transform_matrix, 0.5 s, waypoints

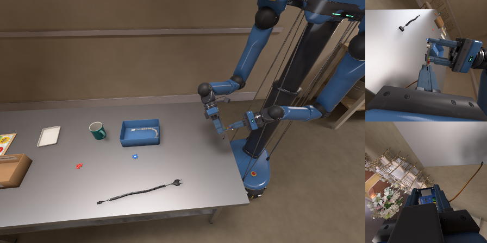R 538 -78 242, 20 74 -64, -72 -33 -61, 43. L 473 -53 238, 66 -60 -45, -23 -73 65, 0. Base. Camera 1096 191 941, -48 -47 -74, -71 70 2
right matrix: 0.667 -0.717 0.204 0.538 -0.585 -0.334 0.739 -0.078 -0.461 -0.612 -0.642 0.242; gripper: 0.043
left matrix: 0.716 -0.227 0.661 0.473 0.326 -0.727 -0.604 -0.053 0.617 0.648 -0.446 0.238; gripper: 0.000
base: 0.000 0.000 0.000

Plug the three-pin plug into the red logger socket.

right matrix: 0.670 -0.714 0.200 0.537 -0.583 -0.340 0.738 -0.079 -0.459 -0.611 -0.645 0.241; gripper: 0.033
left matrix: 0.714 -0.236 0.660 0.483 0.316 -0.731 -0.604 -0.048 0.625 0.640 -0.447 0.246
